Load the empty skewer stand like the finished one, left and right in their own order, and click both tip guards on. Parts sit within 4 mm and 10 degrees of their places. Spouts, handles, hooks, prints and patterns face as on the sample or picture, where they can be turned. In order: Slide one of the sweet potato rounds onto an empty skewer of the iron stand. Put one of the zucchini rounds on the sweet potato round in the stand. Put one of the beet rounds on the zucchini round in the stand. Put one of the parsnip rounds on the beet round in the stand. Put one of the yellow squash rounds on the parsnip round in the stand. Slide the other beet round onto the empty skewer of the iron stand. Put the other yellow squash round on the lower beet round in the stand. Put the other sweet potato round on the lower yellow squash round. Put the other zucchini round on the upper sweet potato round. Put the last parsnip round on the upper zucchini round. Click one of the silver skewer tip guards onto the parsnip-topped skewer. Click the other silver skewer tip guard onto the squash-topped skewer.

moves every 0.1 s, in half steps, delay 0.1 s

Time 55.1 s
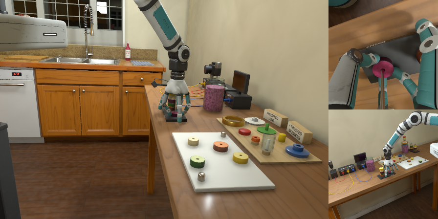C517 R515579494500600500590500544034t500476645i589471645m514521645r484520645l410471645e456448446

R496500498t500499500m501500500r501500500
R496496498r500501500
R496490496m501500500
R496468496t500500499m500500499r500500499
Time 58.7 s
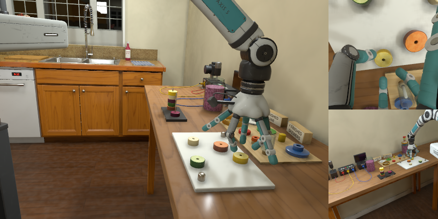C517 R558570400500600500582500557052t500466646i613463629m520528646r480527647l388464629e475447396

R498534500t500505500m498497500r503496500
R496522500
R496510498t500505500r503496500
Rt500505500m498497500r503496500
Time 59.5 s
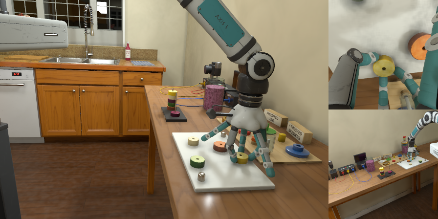C517 R558578400500600500582500557040t500472647i613463629m517523647r483523647l388464629e476454396

R496452502t500519491i496502504m492489493r509488493l506502505
R489428515500502500500t500523488i493502506m489485491r512484490
R481416534i493502506r511483490l506502505
R471424558500504500500t500518491i494502505m490487493r510485492l506502505
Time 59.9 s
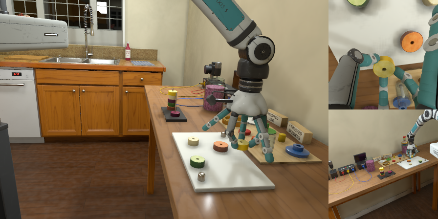C517 R557566403500600500583500556036t500476646i608465634m517523646r485522646l393465634e474446397

R461444577t500513493i494502505m492490494r507488494l506502505
R456460588502504502500i494502504l506502504
R454468592l506502504
R453472594500504500500t500514493i497501502l507502504
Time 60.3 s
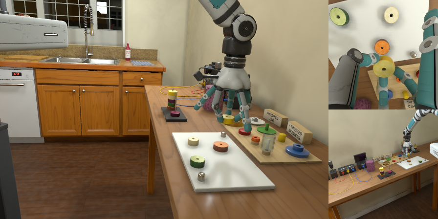C517 R549555421500600500584500554037t500475646i600467639m516523646r485522646l400468639e469432405

R455472594500504500500i495502503m493491495l507502504
R453472594500504500500l506502503
R454474592l505502503
R453478594502502500500i497501502l504501502
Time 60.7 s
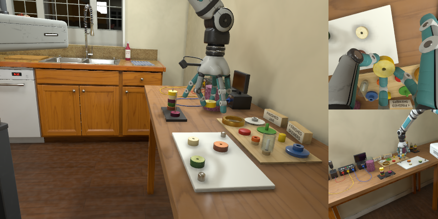C517 R539549442500600499586500551037t500475646i596469642m516523646r485522646l407470643e463424416

R453482594502504500500
R453486596
R453492596500504502500
R453496596
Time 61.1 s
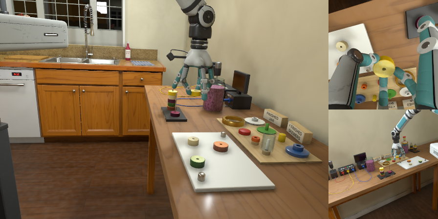C517 R529546464500600500587500549037t500475646i593470644m516523646r485522646l410471645e457421426

R453500594502504500500i501500499m492490495
R454500592
R458500587502504500500
R466500565500504500500i498500501
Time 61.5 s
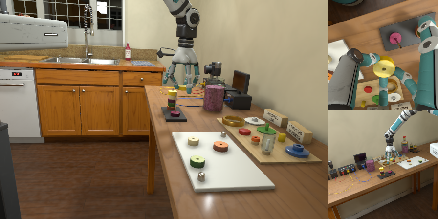C517 R519546485500600500588500547037t500475646i594470643m516523646r485522646l410471645e452423436

R476500542500504500500
R488498521t500515493m492490494r508487494
hold
hold
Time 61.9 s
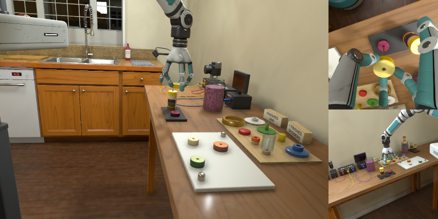C517 R516547494500600500590500545037t500475646i592470644m516523646r485522646l410471645e450426441

Rt500514493m492491495r507488494
R496500498
R496512498
R496524498
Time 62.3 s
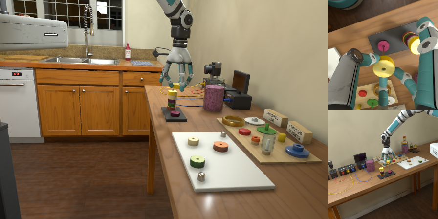C517 R515547494500600500589500545037t500475646i592470644m516523646r484521646l410471645e450426441

R498524498
R498518498
R496514498
R496516498
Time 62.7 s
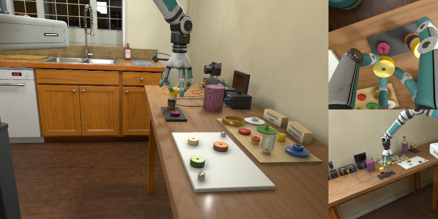C517 R516553494500600500589500545037t500475646i592470644m516523646r484521646l410471645e451429442

R496530498t500515493m492490495r509488494
R496546500t500517491m491488493r510486492
R498556500t500519490m490486492r511485491
R496562498t500520490r511484491
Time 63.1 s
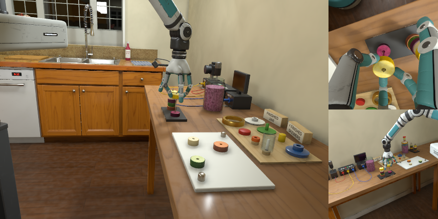C517 R515559494500600500589500545036t500475646i592470644m516522645r484521646l410471645e452433443

R496562498t500520489
R496558498
R496548498
R496536498
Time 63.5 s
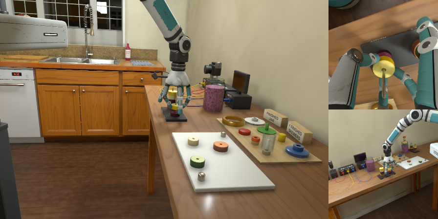C517 R515571494499600500589501545036t500475646i592470644m516522645r485521646l410471645e455441445

R496520498
hold
hold
R496500500t500510495m495493496r506492496
R496498500t500499500m500499500r500499500
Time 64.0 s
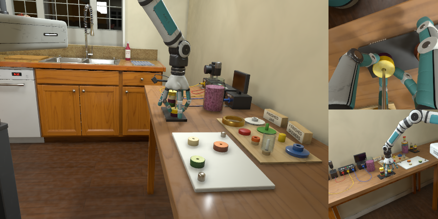C517 R515574494500600500589500545036t500475646i592470644m516522645r485521646l410471645e456444446

R496496500m500501500r500501500
R496488498m500501500
R496466498t500500499m500501500r500501500
R498440498t500499500m501500500
